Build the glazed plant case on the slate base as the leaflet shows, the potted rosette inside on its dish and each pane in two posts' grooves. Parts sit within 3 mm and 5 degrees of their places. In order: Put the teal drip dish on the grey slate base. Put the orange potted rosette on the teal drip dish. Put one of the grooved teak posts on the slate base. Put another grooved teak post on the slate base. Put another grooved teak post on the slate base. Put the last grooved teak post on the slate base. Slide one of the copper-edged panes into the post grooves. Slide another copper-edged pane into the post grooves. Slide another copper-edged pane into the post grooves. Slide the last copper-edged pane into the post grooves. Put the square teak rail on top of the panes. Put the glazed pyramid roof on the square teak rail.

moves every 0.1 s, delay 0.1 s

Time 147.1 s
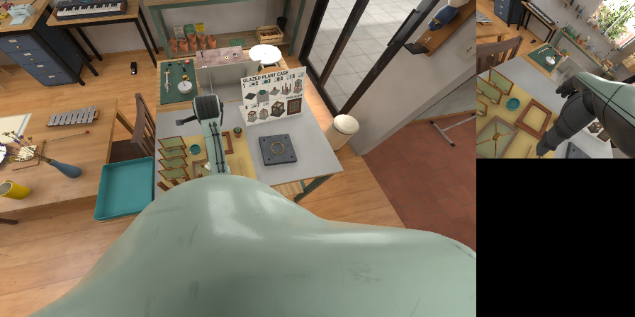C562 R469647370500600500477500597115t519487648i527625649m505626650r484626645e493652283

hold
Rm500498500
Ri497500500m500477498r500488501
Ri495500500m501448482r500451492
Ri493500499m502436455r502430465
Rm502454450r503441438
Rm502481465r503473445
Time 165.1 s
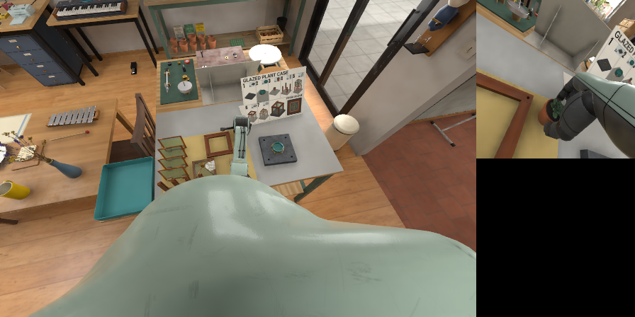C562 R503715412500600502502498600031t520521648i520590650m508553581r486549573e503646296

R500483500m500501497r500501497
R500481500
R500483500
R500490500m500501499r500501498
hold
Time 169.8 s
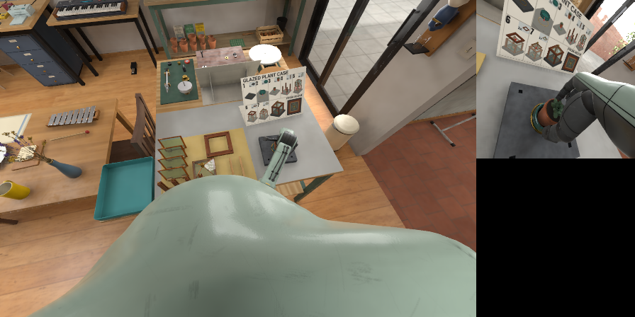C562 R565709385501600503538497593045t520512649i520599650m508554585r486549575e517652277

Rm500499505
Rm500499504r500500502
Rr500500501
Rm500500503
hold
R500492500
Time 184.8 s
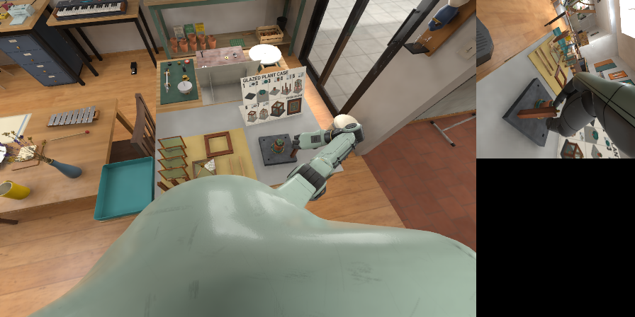C562 R584688370490588546401495489015t520532648i521581650m508553589r487549580e557626295

R479484497499506500500
R474490496499507500500i500501500
R471492495499508500500
R465496493499509500500
R460498492499510501500
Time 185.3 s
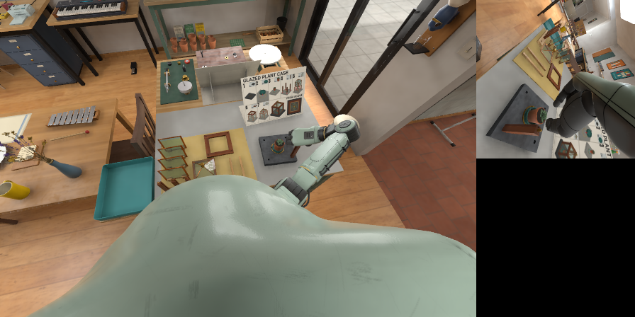C562 R572680368498589545400496502018t519530648i520582650m508553589r487549580e545638288

R455500490499512501500
R451501489499513501500
R449501488498513501500
R448501488498514501500
R449501487498514501500
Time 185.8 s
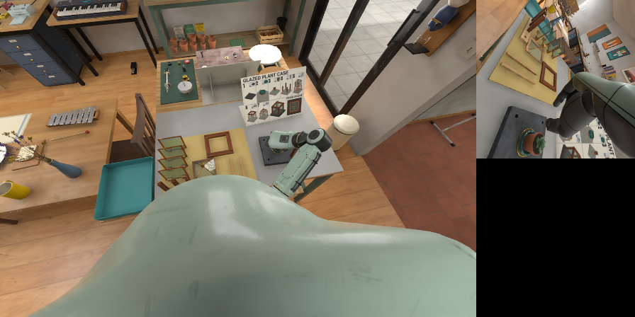C562 R547679362508591541403497526018t519530648i520582650m508553589r487549580e524652273

R449501486499514501500
R449501486499515501500
R450501486499515502500
R451501486498515502500
R452500486498515502500
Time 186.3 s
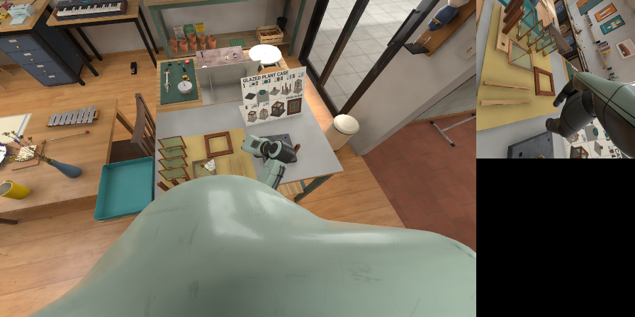C562 R520680354518592534415497553018t519530648i520582650m508553589r487549580e505659253

R454500486499514501500
R458500486499513501500
R461500487499512502500
R464500488500511502500
R466499489500511502500
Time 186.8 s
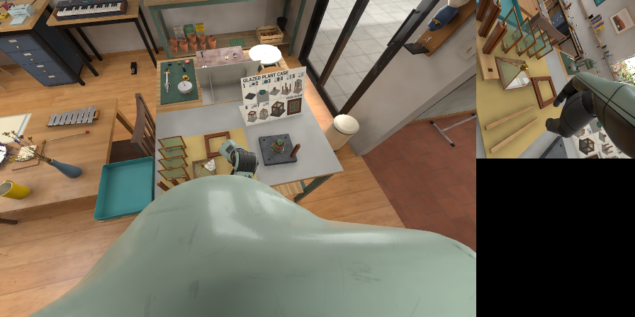C562 R496680346524594525432498573018t519530648i520582650m508553589r487549580e499659235

R467499489499511502500
R467500488499511502500
R467499489499511502500
R467499488499511502500
R467499488499511502500
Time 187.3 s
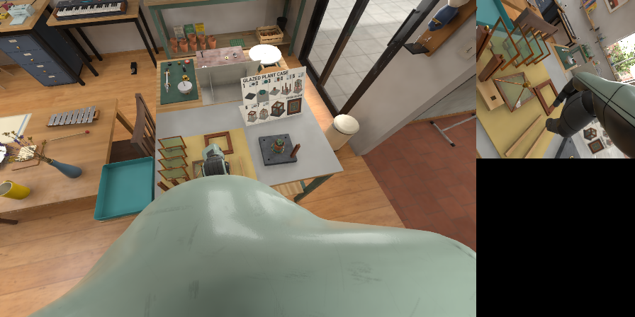C562 R478679340527595518450498586018t519530648i520582650m508553589r487549580e504658230

R467499487499510502500
R466499487499511502500
R465499486499511502500
R463499485499511502500
R460499483499510502500
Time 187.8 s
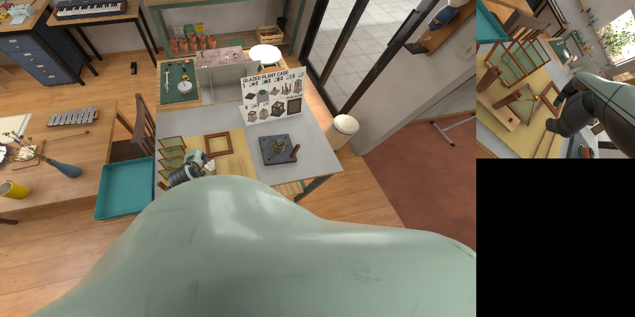C562 R457679331527596511472497596018t519530648i520582650m508553589r487549580e506659238

R459500482499508501500
R466503484499505501500
R475504488
R488503494
R497501498
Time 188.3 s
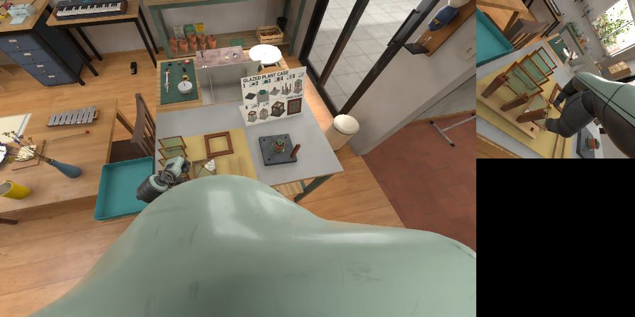C562 R441680323527596508480497598018t520530648i520582650m508553589r487549580e501659245

hold
hold
R500509501499499500500
R500517501
R500521500
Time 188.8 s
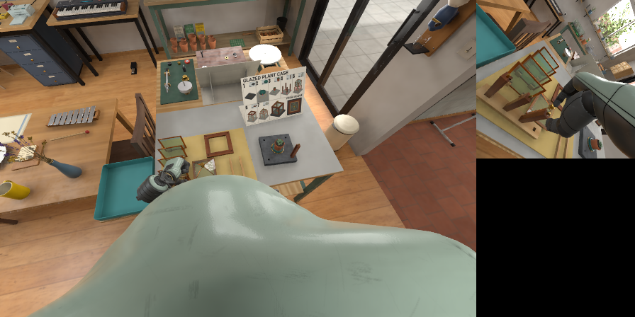C562 R441683324527596507479498598018t520530648i520582650m508553589r487549580e501659245

R500520500
R500517500
R500513500
R500507500
hold
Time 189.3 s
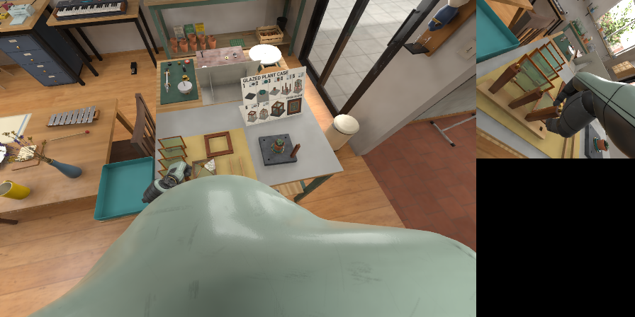C562 R441692324527596507479499598018t520530648i520582650m508553589r487549580e504659243

hold
Ri500499500
Rt500504500i500496500
hold
Ri500496500
Rt500503500i501496500
Ri501496500
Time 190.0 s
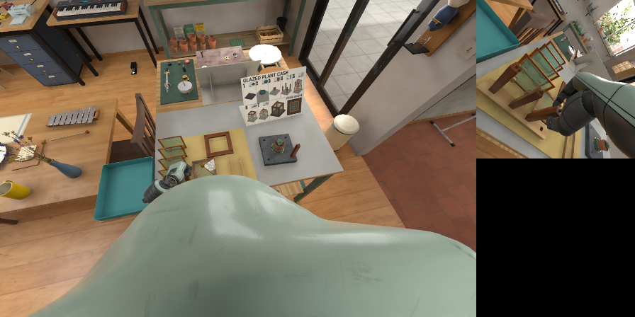C562 R441692324527596507479498598012t520534648i520579650m508553589r487549580e504659242

Rt500503500i501496500
Rt500503500i500496500
Rt500503500i500496500
Rt500503500i500496500
Rt499500500i500499500
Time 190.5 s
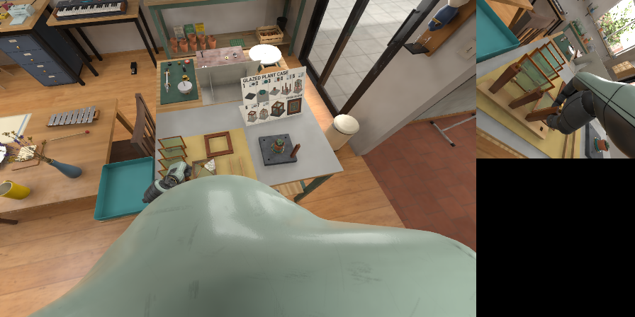C562 R441692324527596507479498598006t520538648i521573650m508553589r487549580e504659242

Rt500504499i501495498m500500498r500500498
Rt501507498i501493497m500500496r500500496
hold
Rt501508498i501493498m500500496r500500496
R500497500m500500496r500500497
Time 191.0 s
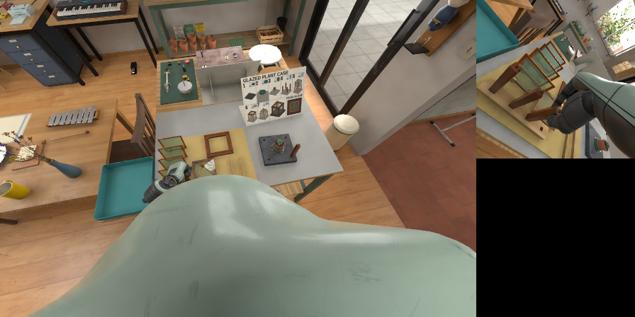C562 R441692324527596507479498598004t520538648i521571649m508553586r487549576e504659242

R500493500m500500496r500500497
R500489500m500500496r500501497
R500486500
R500485500m500500496r500501497
R500486500
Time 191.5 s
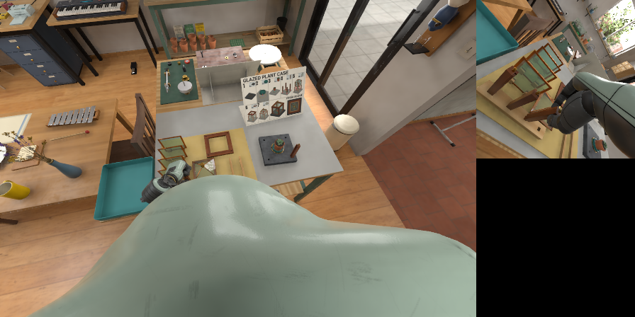C562 R441688324527596508479498598004t520538648i521571650m508553580r487550572e503659243

R500491500m500501497r500501497
hold
hold
hold
R514492508499505500500r500501499
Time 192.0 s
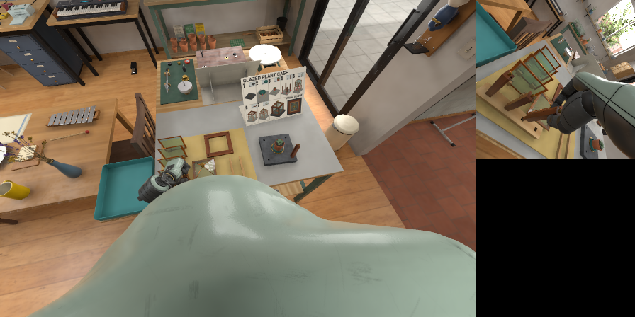C562 R441684324527596507479498598005t520538648i521571650m508554576r487551568e502659244

R528485516499511500500
R538486522500514500500
R544489526500516499500
R547492529500517499500
R546494530501517499500
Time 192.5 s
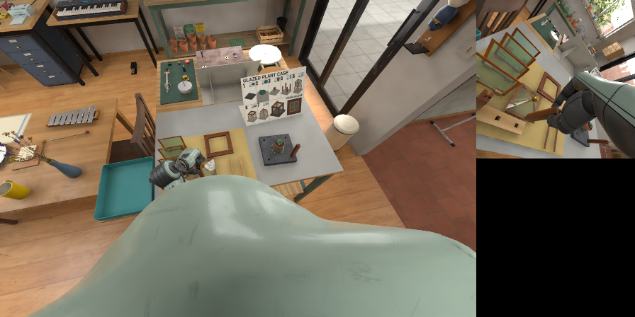C562 R462677336527596499505500600005t520538648i521571650m508554576r487552567e499659247

R545495530501517499500
R545496531500517499500
R545497532500517499500
R545498532500518499500
R545499533501519498500
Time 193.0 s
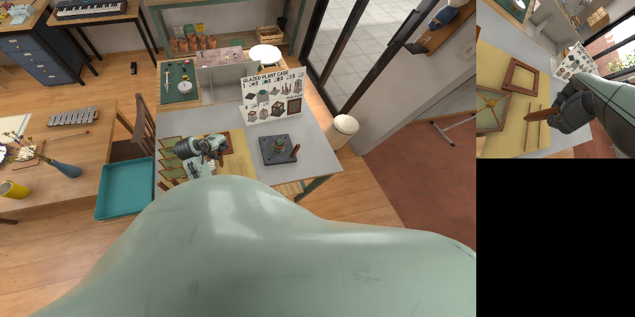C562 R484675350525596491534500594005t519538648i521571650m508554576r487552567e496659255

R544500533501519498500
R544501533500519499500
R544502534500520499500
R543503535501520499500
R542504535501520499500
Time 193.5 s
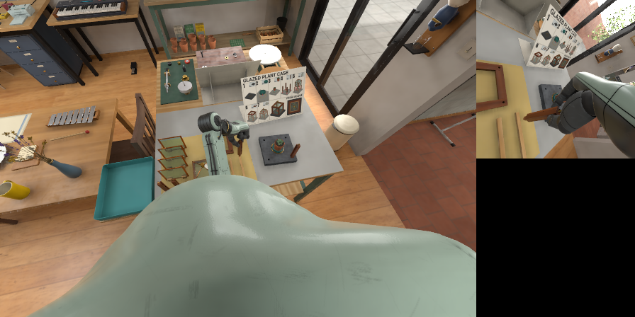C562 R508676368521596481566501575005t519538648i521571650m508554576r487552567e494655274

R543504535501521499500
R542505535501521499500
R538506533501520499500
R534506530501519499500t502508498i501494499
R529506527501518499500
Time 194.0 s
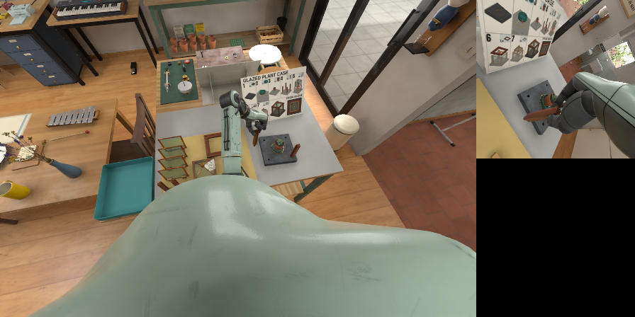C562 R530679386512596474590500545005t520538648i521571650m508554576r487552567e498644298

R524507523501516499500
R521507520501514500500
R520507519501513500500
R517508516501512500500
R513509513501511500500
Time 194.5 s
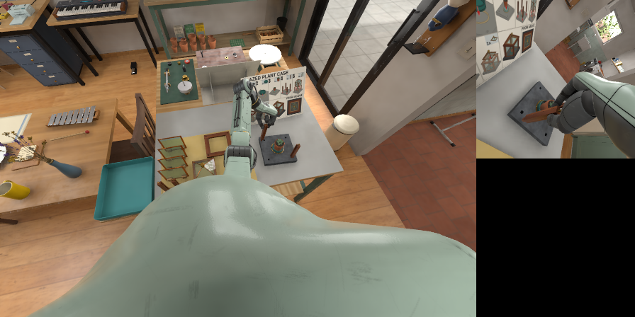C562 R542683398505596472599500517004t520539648i522572650m508554576r487552567e504629317

R508506508501508499500
hold
R500500500
hold
hold
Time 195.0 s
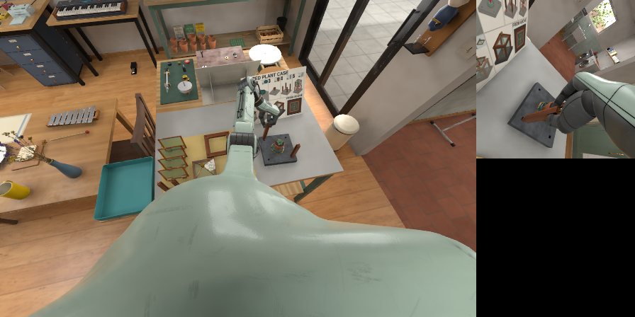C562 R545685401503596472600499508004t520539648i522572650m508554576r487552567e507621325

R499500501500498499500
R497499501500496496500
R497500500500496496500
R498504499500498498500
R500506499
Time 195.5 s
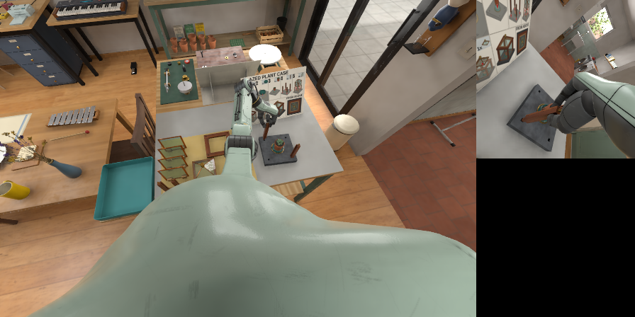C562 R544686401508596472599495513004t520539648i522572650m508554576r487552567e505622323

R501505500
R501503500
R500503499
R500503499
R500504500
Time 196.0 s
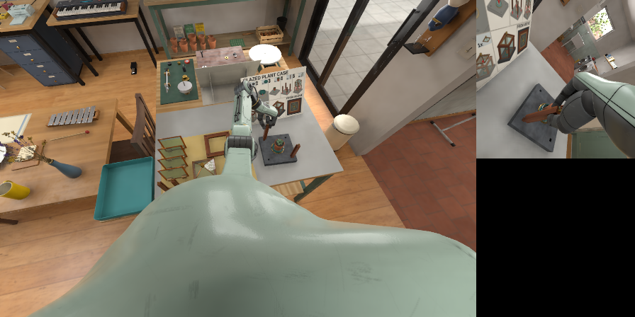C562 R544688400508596472599495513004t520539648i522572650m508554576r487552567e505623323

R500503501
hold
R500500500
hold
hold
R500502500
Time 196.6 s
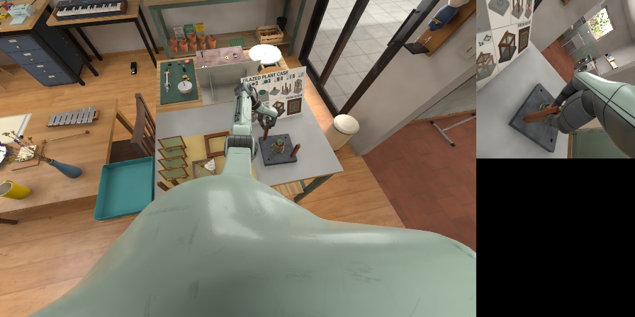C562 R544689401508596472599495513004t520539648i522572650m508554576r487552567e505622323

R500506500
R499508500
R499507500
R500504500
hold
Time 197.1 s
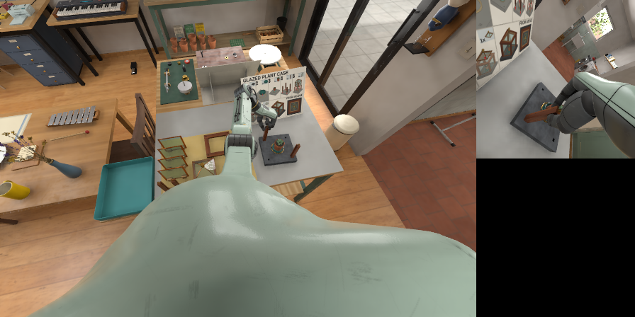C562 R544692401508596472599495513004t520539648i522572650m508554576r487552567e505621324

hold
Rt501504499i501494498
Rt500501500i500498500
Rt500499500i500501500
hold
Rt500499500i500501500
Ri500501500
Rt500497500i499504500
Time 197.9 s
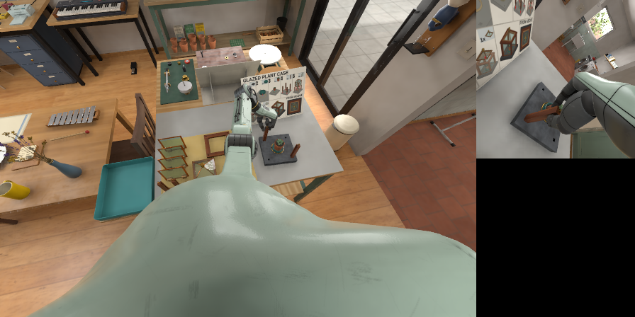C562 R544693401508596472599495513007t520537648i521573651m508554576r487552567e505622324

Rt500493500i499508499m500500502r500498504
Rt500494500m500501505r500497507
Rt500497500i499504500m500499506r500498509
Rm499498509r500499507
Rr500500505
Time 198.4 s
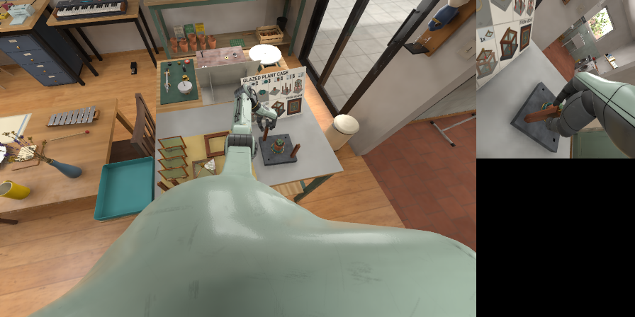C562 R544693401508596472599495513017t520531648i520581650m508553582r487549575e505622324

Rm500500506
Rr500500502
hold
R500496500
R500481500
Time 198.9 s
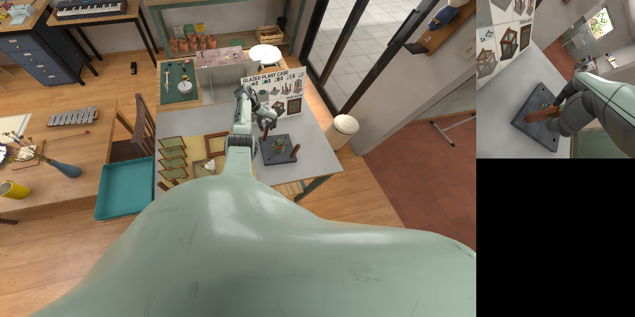C562 R544692401508596472599495513016t520531648i520581650m508553589r487549580e505622324

R498469499t500499501i500501500
R490474493500496500500
R482485488500493500500t500499500
R479491485500492500500
R476492483501490500500
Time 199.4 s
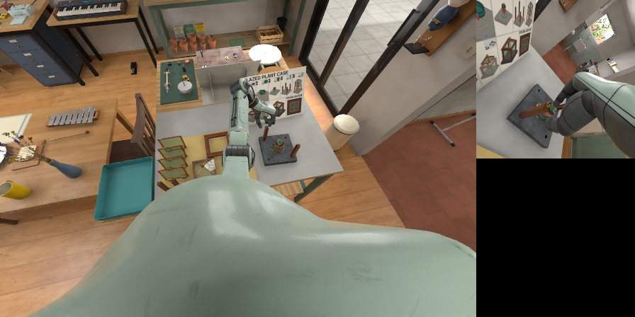C562 R538680397510596474598495521018t520530649i520582650m508553589r487549580e502631315

R471495480501488501500
R468497477501487501500
R463497474501486501500
R459497472501484501500
R458497472501484501500
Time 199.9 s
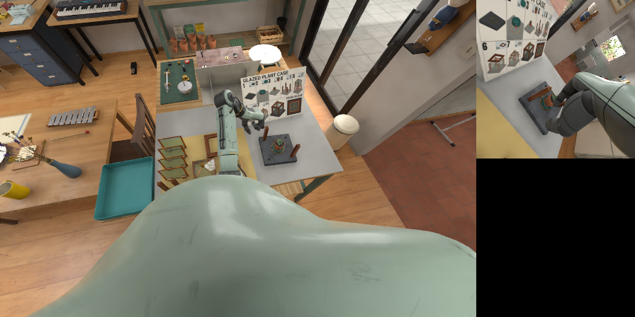C562 R522678386515597480590495542018t520530649i520582650m508553589r487549580e496643299

R459498471501484502500
R459499471501484502500
R459499471501484502500
R459499472500484502500
R459500472500484502500
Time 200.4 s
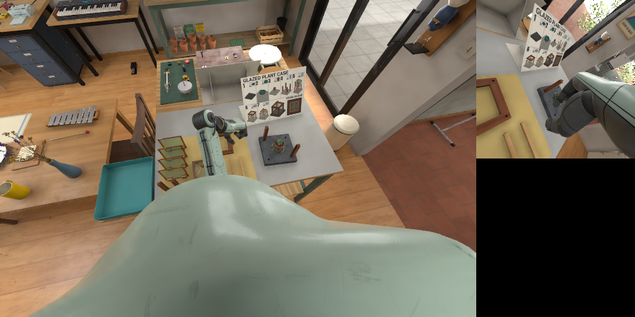C562 R500676370517598489573495568018t520530649i520582650m508553589r487549580e492653278

R459500472500484503500
R459500472500483503500
R459500472500483503500
R459500471500484503500
R459500472500484503500
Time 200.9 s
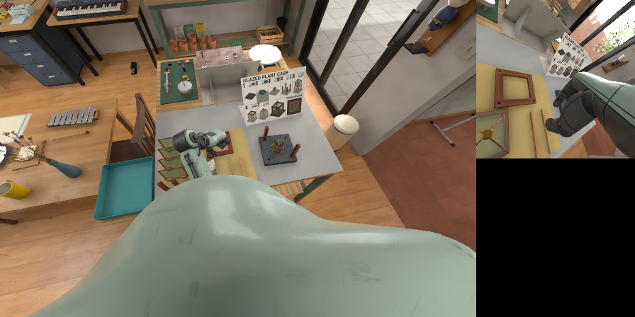C562 R477676355516599496549496587018t520530649i520582650m508553589r487549580e492657262

R459501472500483503500
R459501472500483503500
R459501472500484503500
R459501472499484504500
R459502472499483504500
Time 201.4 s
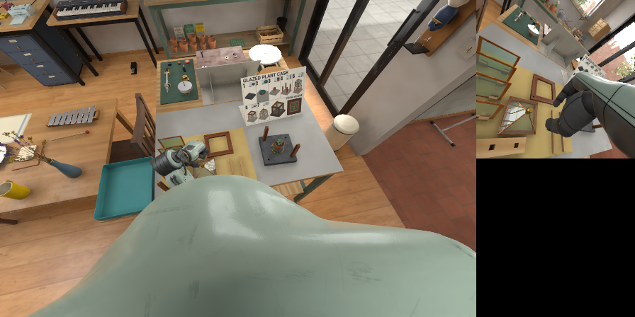C562 R455676340513599501520496598018t520530649i520582650m508553589r487549580e495659251

R459503472499483503500
R460503472499484503500
R460504473499484503500
R463505476499484503500
R471507481498488503500
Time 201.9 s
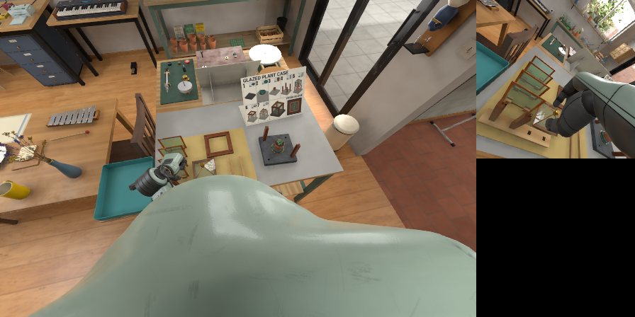C562 R433677325508600504490497599018t520530649i520582650m508553589r487549580e498659247

R480508486498491502500
R490506493
hold
hold
R500501500500500501500
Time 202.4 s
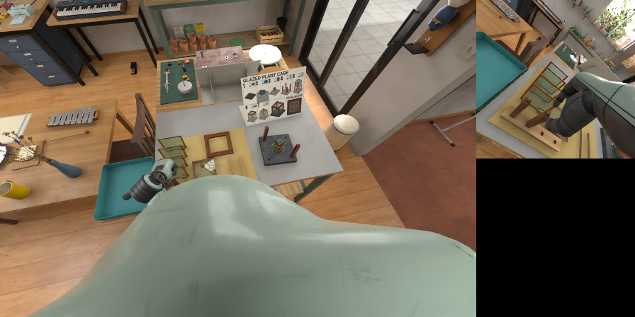C562 R426680320506600503479498598018t520530649i520582650m508553589r487549580e498659247

R500508500
R500517501500500501500
R500521501
R500520500
R500517499
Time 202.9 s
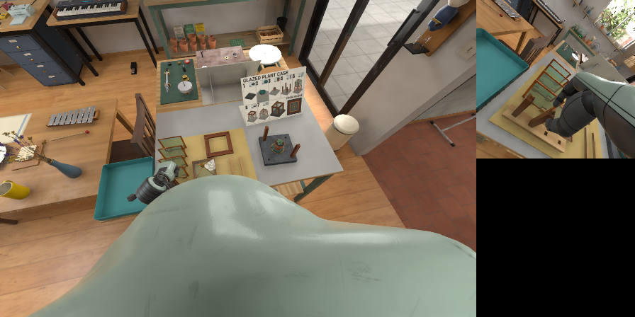C562 R426687320505600503479498598018t520530649i520582650m508553589r487549580e500659245

R500513499
R500507500
hold
hold
Rt500502500i500497500
Rt500505500i501494500
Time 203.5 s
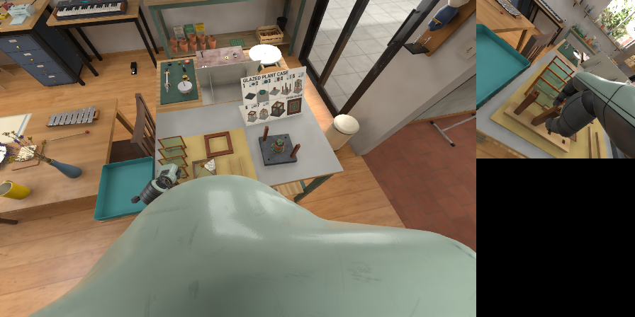C562 R426692320504600503479498598017t520530649i520582650m508553589r487549580e502659244

hold
Rt500504500i501494500
Rt500504500i500494500
Ri500494500
Rt499504500i500494500
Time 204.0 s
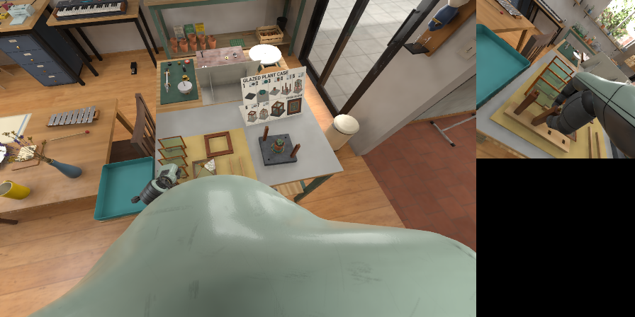C562 R426692320504600503479498598007t520537649i521573651m508553589r487549580e502659244

Rt499500500i500498500
Rt500504499i501495498m500500499r500500499
Rt501508498i501492497m500500496r500500496
hold
Rt501509498i501492498m500500496r500500496
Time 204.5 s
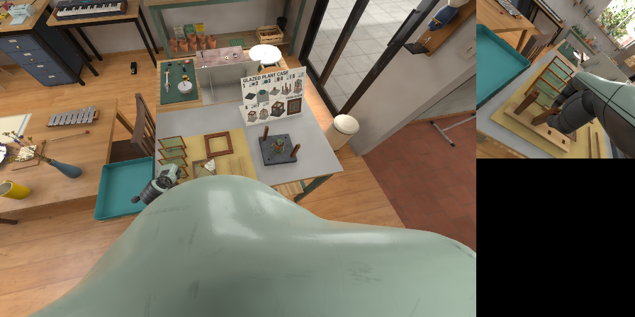C562 R426692320504600503479498598005t519537649i521570650m508553586r487549577e502659244

R500499500m500500496r500500497
R500496500m500500496r500500497
R500493500m500500496r500500497
R500490500m500500496r500501497
R500486500
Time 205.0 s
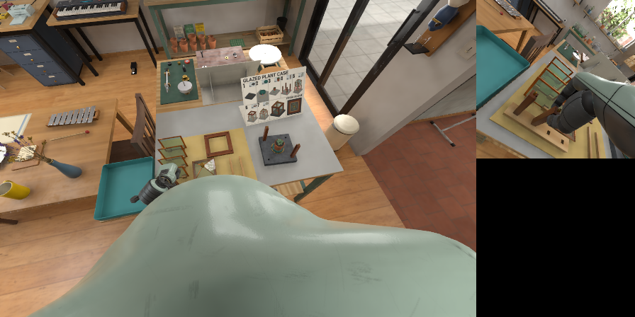C562 R426690320504600503479498598004t519538649i521570650m508553580r487549572e502659244

R500484500t502509498m500500497r500501497
R500486500
R500492500m500501498r500501498
hold
Rr500502499
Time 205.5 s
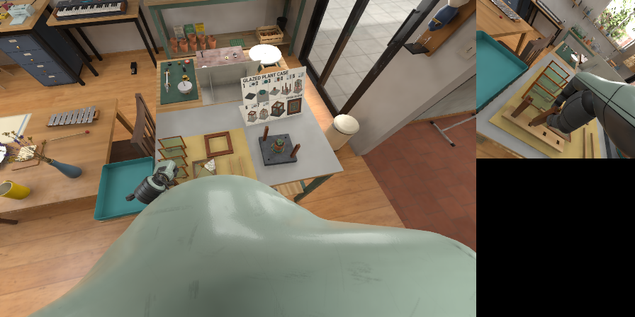C562 R426684320504600503479498598005t520538649i521570650m509554576r487552568e500659245

hold
R503499501
R515495505
R530491510
R542493514500501500500
R548496517
R549498518500501500500
